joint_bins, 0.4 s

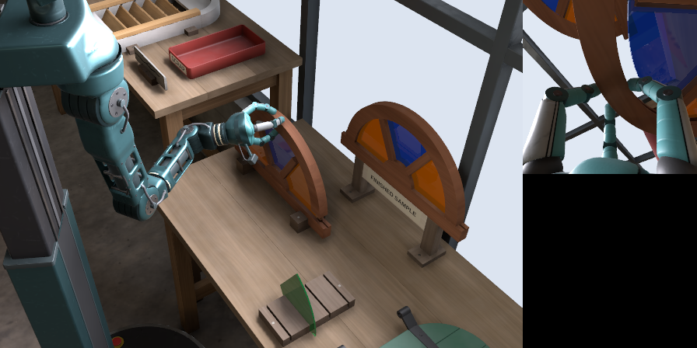R joints -60 4 92 -103 -67 -28, 479 326 288, 89 44 -11, -43 75 -51, 40, tips 0 -23 149, 33 19 152, -21 12 150. Torso joints 771. Base. Camera 315 -1033 1329, 7 74 -67, 100 -9 -1

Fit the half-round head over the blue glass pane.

128 129 119 125 126 137 43 128 128 127 128 128 128 127 128 128 128 128 128 128
